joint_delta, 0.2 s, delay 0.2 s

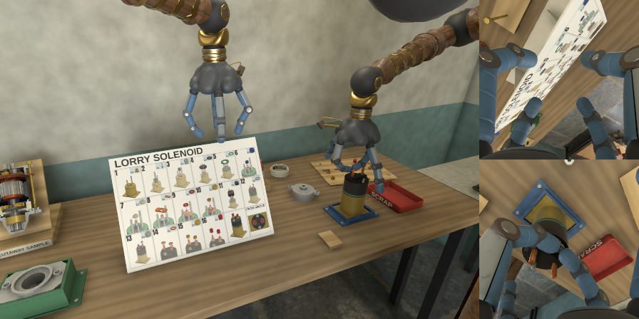R joints 29 82 -116 127 -113 75 13, 437 -27 145, 0 0 -100, 1 -100 0, 7, tips 0 -13 163, 122 0 174, 0 13 163, -122 0 174. L joints 78 98 -99 129 -90 78 -49, 505 384 319, 0 0 -100, -17 -99 0, 83, tips 0 51 179, 52 0 179, 0 -51 178, -52 0 179. Torso joints 457. Base. Camera -191 553 569, 86 -28 -43, -32 -95 -3

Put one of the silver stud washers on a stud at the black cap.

R499495493494492496499493t500504497i500500500m500496497r500500500 L500500500500500500500501i499500500m500500500r500500500 B500500500
